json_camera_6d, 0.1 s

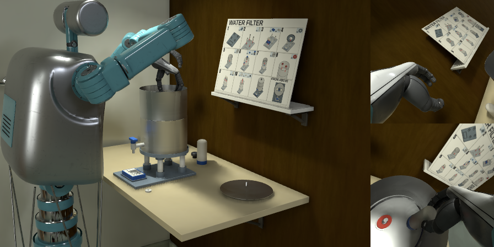R -64 -123 1697, -1 97 23, 100 -1 6, 36, tips 15 21 124, 24 71 125, 6 72 125. L -53 -242 1921, 49 84 22, -87 49 7, 46, tips 15 -16 124, 24 -77 125, 6 -78 126. Base. Camera 618, 1 -97 -23
{"right": {"position": [-0.064, -0.123, 1.697], "rotation": [-0.062, -0.227, 0.972, 0.998, -0.007, 0.062], "gripper": 0.036, "thumb": [0.015, 0.021, 0.124], "index": [0.024, 0.071, 0.125], "middle": [0.006, 0.072, 0.125]}, "left": {"position": [-0.053, -0.242, 1.921], "rotation": [0.045, 0.228, -0.973, -0.870, 0.487, 0.074], "gripper": 0.046, "thumb": [0.015, -0.016, 0.124], "index": [0.024, -0.077, 0.125], "middle": [0.006, -0.078, 0.126]}, "base": [0.000, 0.000, 0.000]}

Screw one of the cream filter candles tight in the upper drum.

{"right": {"position": [-0.064, -0.125, 1.697], "rotation": [-0.062, -0.228, 0.972, 0.998, -0.009, 0.062], "gripper": 0.036, "thumb": [0.015, 0.020, 0.124], "index": [0.024, 0.072, 0.125], "middle": [0.006, 0.073, 0.125]}, "left": {"position": [-0.054, -0.242, 1.921], "rotation": [0.045, 0.228, -0.973, -0.870, 0.487, 0.074], "gripper": 0.046, "thumb": [0.015, -0.017, 0.124], "index": [0.024, -0.077, 0.125], "middle": [0.006, -0.078, 0.126]}, "base": [0.000, 0.000, 0.000]}
